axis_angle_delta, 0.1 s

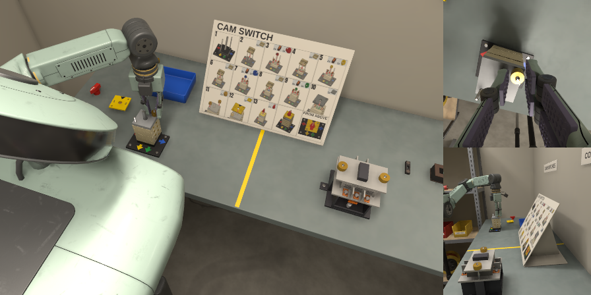R 583 91 129, 0 0 -100, 29 -96 0, 21. Base. Camera -18 -299 885, 57 17 -80, 32 -95 2

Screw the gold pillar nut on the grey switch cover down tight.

position: 0.0 0.0 0.0; rotation: 0.00 0.00 -1.00 5.0; gripper: 1.1
base: 0.0 0.0 0.0
